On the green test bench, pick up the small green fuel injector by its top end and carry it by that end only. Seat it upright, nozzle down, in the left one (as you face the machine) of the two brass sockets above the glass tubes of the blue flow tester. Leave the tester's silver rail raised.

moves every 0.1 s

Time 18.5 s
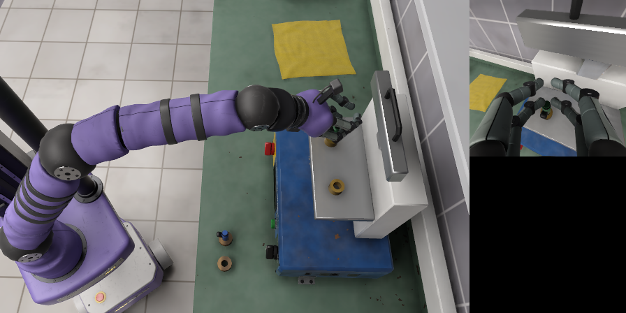C564 R556673357578555529535500406009t518487647i518513647m482512647r482488647e426651324

Ri500495500m500495500r500505500
Rt500505500i500495500m500495500r500505500
Rt500505500i500495500m500495500r500505500
Rt500503498i500496498m500496498r500504498
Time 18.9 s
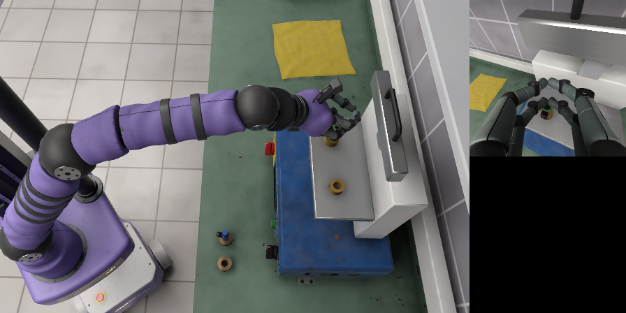C564 R556673358578555529535500406000t518494647i518507647m482507647r482493647e426651324

Rt500511495i500484492m500485492r500516492
Rt500518490i500474485m500474485r500527485
Rt500513494i500482491m500482491r500518491
Rt500505498i500493497m500493497r500507497
Rt500501500i500497499m500497499r500503499
Rt500501499
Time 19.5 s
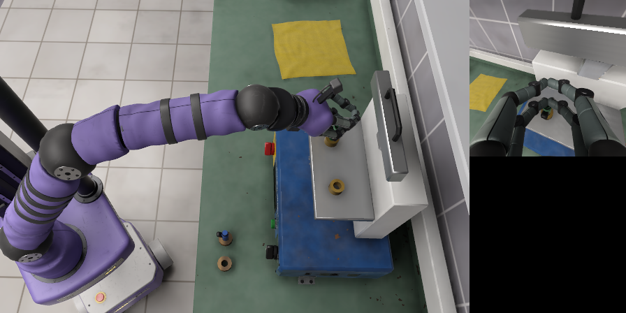C564 R556673357578555529535500406000t518494646i518506646m482506646r482494646e426651324

Rr500503498
R498499505
R498499507
hold
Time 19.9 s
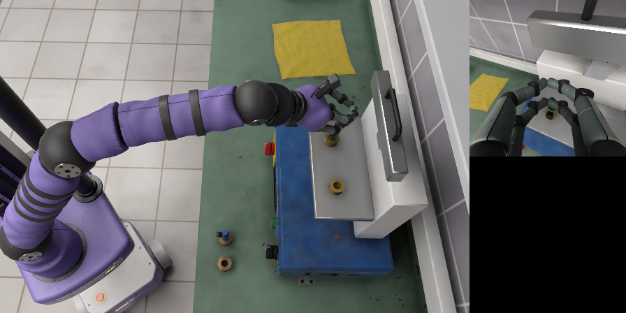C564 R555673360578555530536500407000t518493646i518506646m482506646r482493646e426651325

R501500496500500501500
R501499497
R501500499
R500503500
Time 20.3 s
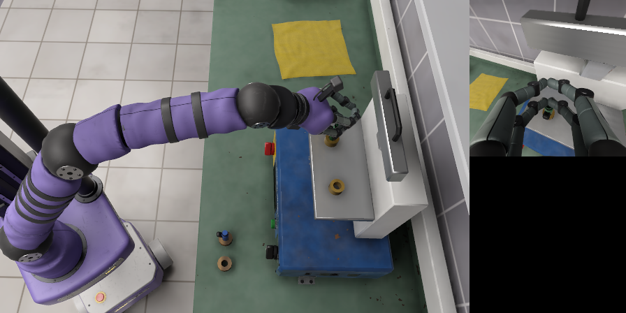C564 R556673359577556530536500407000t518493646i518506646m482506646r482493646e427652324

R499504499
R499502500
Rm500497498
hold
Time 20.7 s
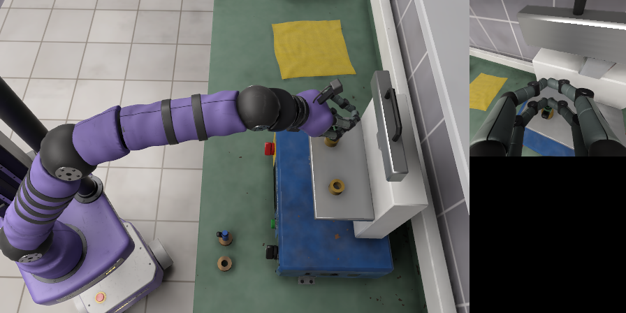C564 R556674358577556530536500407000t518493646i518506646m482506646r482493646e427652324

R499500502
R500500501
R500502502
R500504502
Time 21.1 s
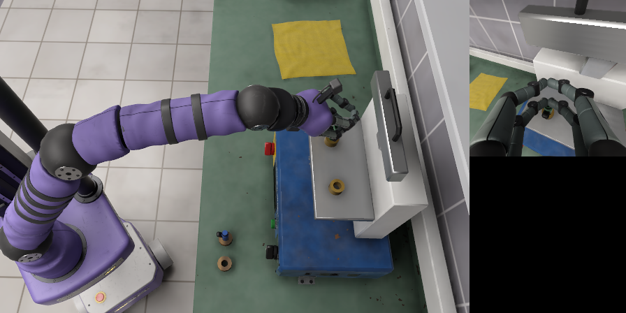C564 R556674358578556530536500407000t518493646i518506646m482506645r482493646e427652324

R501507502
R501509502
R501512502
R502512502
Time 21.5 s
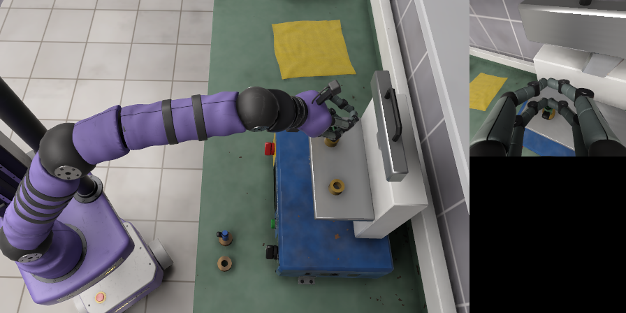C564 R556676359578555530536500407000t518493646i518506646m482506645r482493646e426651324

R502512501
R502512500r500503499
R501512500m500498500
R502513502
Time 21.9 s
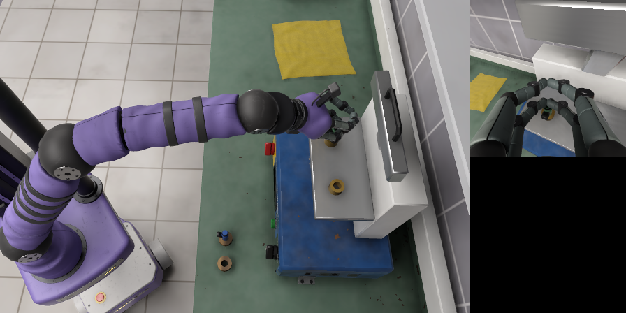C564 R556677358578555530536500407000t518493646i518506646m482504644r482492646e426651324

R502513502
R501513504
R501513504
R502513501r500504498
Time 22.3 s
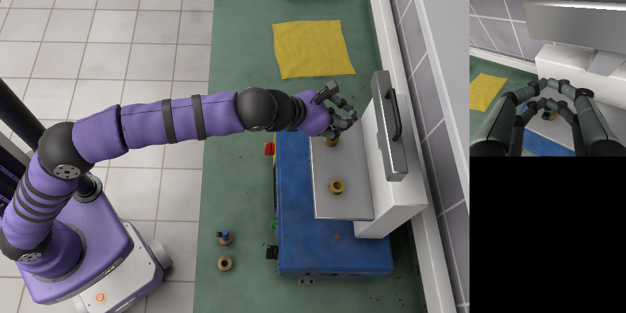C564 R556677360578554530536500407000t518493646i518506646m482504644r482492646e426651325

R503513498m500500501
hold
R502514499
R502515499i500497498m500501501r500504498
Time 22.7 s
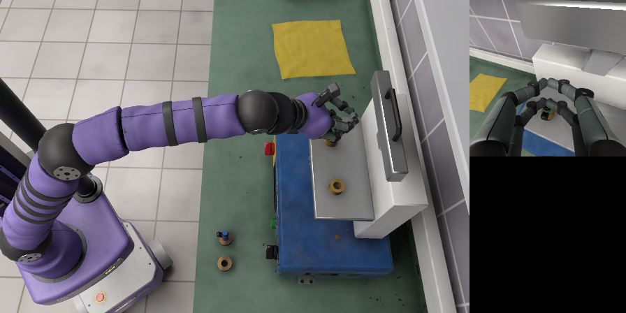C564 R556677358578554530536500407000t518493646i518506646m482504643r482491646e426651324

R502515499
R502516500499500502500
hold
Rm500502502
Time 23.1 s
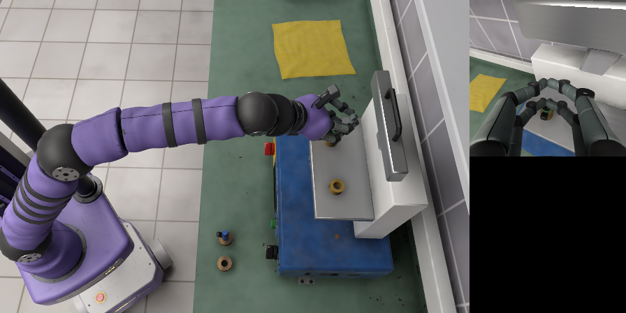C564 R556677358579554530535500406000t518494646i518507646m482503643r482491646e426651324

R502513501r500504499
R501510501
R500506503
R499502504
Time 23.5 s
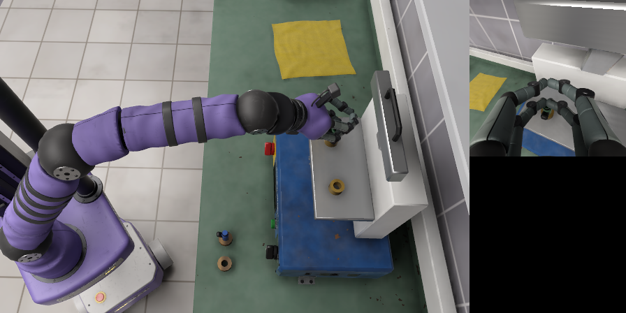C564 R556677358578555530536500407000t518494646i518507646m482505644r482492646e426651324

R499499503r500503499
R499497502
hold
Rm500499499r500503499
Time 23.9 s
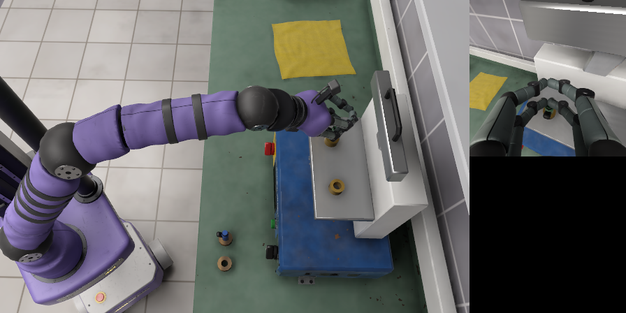C564 R556676359577556530536500407000t518494646i518507646m482506645r482493646e426651324

Rm500498499
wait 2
Rr500503499
R500499498
R500499496
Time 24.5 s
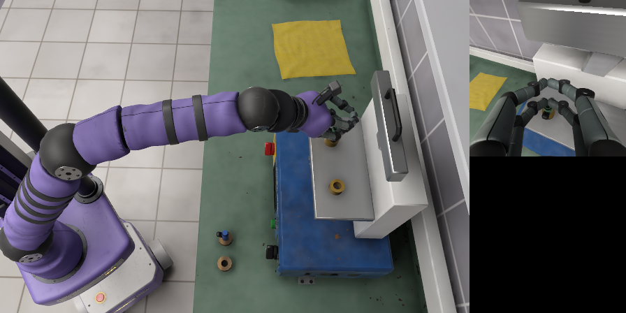C564 R556676358577556529536500407000t518494646i518507646m482506645r482493646e426651324

R498499501
R499500502r500503499
R501501498m500497499
R501500496
